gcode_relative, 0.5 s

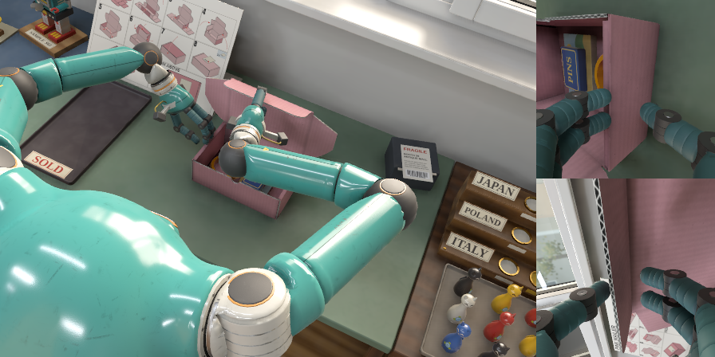R 591 3 1007, 94 24 -24, -25 1 -97, 25, tips 0 -22 145, 12 21 146, -12 21 146. L 566 137 840, 0 -63 -77, 1 77 -63, 24, tips 0 21 145, 12 -20 147, -12 -20 146. Base. Camera -273 -330 1861, 61 20 -77, 44 -89 11

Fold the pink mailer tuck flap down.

T1 G91 G1 X-51.6 Y-58.5 Z25.8 A6.3 B14.5 C1.0 S30.7
T1 M100 (thumb) 0.0 -3.1 0.0
T1 M100 (index) 0.0 2.9 0.1
T1 M100 (middle) 0.0 2.4 0.0
T2 G91 G1 X0.1 Y4.4 Z26.9 A0.0 B0.0 C0.0 S16.0
